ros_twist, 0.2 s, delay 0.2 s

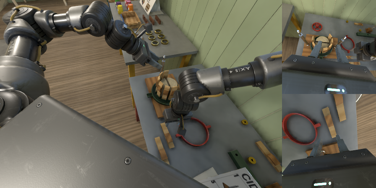R 378 0 120, -1 -1 -100, -60 80 0, 46. L 528 169 319, 43 -63 -65, -82 -57 1, 46. Base. Camera 114 34 683, 50 27 -82, 47 -88 0

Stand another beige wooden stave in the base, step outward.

right_twist: {linear: {x: -0.001, y: -0.003, z: -0.006}, angular: {x: 0.00, y: 0.00, z: 0.00}}
right_gripper: {position: 0.046}
left_twist: {linear: {x: 0.000, y: 0.000, z: 0.000}, angular: {x: 0.00, y: 0.00, z: 0.00}}
left_gripper: {position: 0.046}
cmd_vel: {linear: {x: 0.000, y: 0.000}, angular: {z: 0.00}}
